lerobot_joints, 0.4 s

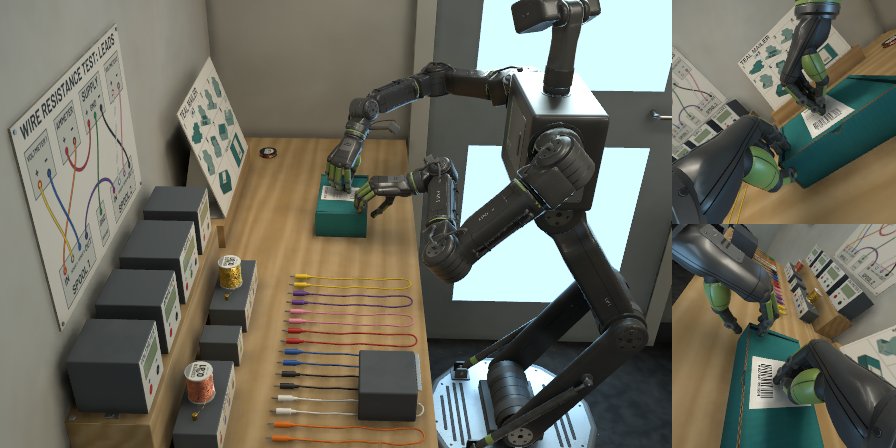R joints 71 52 -78 99 93 -47 -23, 503 -143 85, 5 9 -99, 45 89 11, 0, tips 14 54 118, 23 48 124, 4 48 124, -13 51 122, -27 53 109. L joints 47 12 -82 115 -16 -99 77, 447 -46 77, 48 -1 -88, -88 5 -48, 26, tips 15 -26 125, 21 -67 126, 4 -68 126, -12 -68 121, -27 -70 109. Torso joints 450. Base. Camera 484 1606 1051, 2 -85 -53, -100 -3 0
{"right_j1.pos": 70.8, "right_j2.pos": 51.8, "right_j3.pos": -78.5, "right_j4.pos": 98.8, "right_j5.pos": 93.1, "right_j6.pos": -47.4, "right_j7.pos": -23.4, "right_grip.pos": 0, "right_thumb_x.pos": 14.3, "right_thumb_y.pos": 54.3, "right_thumb_z.pos": 118.3, "right_index_x.pos": 22.5, "right_index_y.pos": 47.7, "right_index_z.pos": 123.9, "right_middle_x.pos": 3.8, "right_middle_y.pos": 48.5, "right_middle_z.pos": 123.7, "right_ring_x.pos": -12.6, "right_ring_y.pos": 51.1, "right_ring_z.pos": 121.7, "right_little_x.pos": -27.3, "right_little_y.pos": 53.3, "right_little_z.pos": 109.2, "left_j1.pos": 47.4, "left_j2.pos": 11.7, "left_j3.pos": -82.0, "left_j4.pos": 115.4, "left_j5.pos": -16.4, "left_j6.pos": -98.7, "left_j7.pos": 76.7, "left_grip.pos": 27, "left_thumb_x.pos": 14.8, "left_thumb_y.pos": -26.5, "left_thumb_z.pos": 124.9, "left_index_x.pos": 21.1, "left_index_y.pos": -67.1, "left_index_z.pos": 125.6, "left_middle_x.pos": 4.1, "left_middle_y.pos": -67.8, "left_middle_z.pos": 125.5, "left_ring_x.pos": -12.4, "left_ring_y.pos": -67.7, "left_ring_z.pos": 121.3, "left_little_x.pos": -27.1, "left_little_y.pos": -70.0, "left_little_z.pos": 109.2, "t1.pos": 449.9, "forward.pos": 0.0, "left.pos": 0.0, "turn_left.pos": 0.0}

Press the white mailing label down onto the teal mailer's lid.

{"right_j1.pos": 69.7, "right_j2.pos": 54.2, "right_j3.pos": -79.0, "right_j4.pos": 103.7, "right_j5.pos": 90.8, "right_j6.pos": -46.5, "right_j7.pos": -20.0, "right_grip.pos": 0, "right_thumb_x.pos": 11.4, "right_thumb_y.pos": 42.6, "right_thumb_z.pos": 121.0, "right_index_x.pos": 25.0, "right_index_y.pos": 50.4, "right_index_z.pos": 126.3, "right_middle_x.pos": 3.7, "right_middle_y.pos": 49.5, "right_middle_z.pos": 125.7, "right_ring_x.pos": -12.6, "right_ring_y.pos": 51.1, "right_ring_z.pos": 121.0, "right_little_x.pos": -27.4, "right_little_y.pos": 53.6, "right_little_z.pos": 109.4, "left_j1.pos": 46.9, "left_j2.pos": 12.0, "left_j3.pos": -81.9, "left_j4.pos": 114.8, "left_j5.pos": -15.6, "left_j6.pos": -98.1, "left_j7.pos": 77.0, "left_grip.pos": 25, "left_thumb_x.pos": 14.8, "left_thumb_y.pos": -26.7, "left_thumb_z.pos": 124.9, "left_index_x.pos": 21.1, "left_index_y.pos": -67.1, "left_index_z.pos": 125.6, "left_middle_x.pos": 4.1, "left_middle_y.pos": -63.8, "left_middle_z.pos": 124.5, "left_ring_x.pos": -12.5, "left_ring_y.pos": -67.0, "left_ring_z.pos": 121.3, "left_little_x.pos": -27.1, "left_little_y.pos": -70.1, "left_little_z.pos": 109.2, "t1.pos": 449.6, "forward.pos": 0.1, "left.pos": -0.1, "turn_left.pos": 0.0}
